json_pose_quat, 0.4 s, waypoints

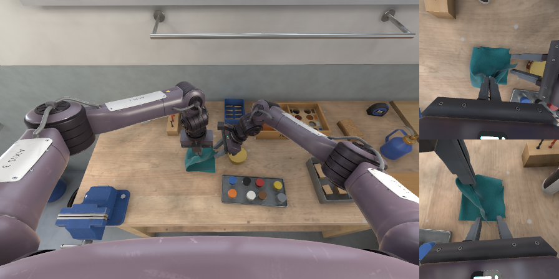R 536 -32 36, -5 56 -83, 100 9 0, 34. L 501 43 95, 4 0 -100, 0 -100 0, 2. Base. Head 0 56. Camera 129 -1 738, 55 0 -83, 0 -100 0
{"right": {"position": [0.536, -0.032, 0.036], "rotation": [0.215, -0.646, -0.705, -0.197], "gripper": 0.034}, "left": {"position": [0.501, 0.043, 0.095], "rotation": [0.002, 1.000, -0.002, 0.019], "gripper": 0.002}, "base": [0.000, 0.000, 0.000], "head": [-0.001, 0.978]}

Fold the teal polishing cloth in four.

{"right": {"position": [0.536, -0.028, 0.032], "rotation": [0.215, -0.646, -0.705, -0.198]}, "left": {"gripper": 0.003}}
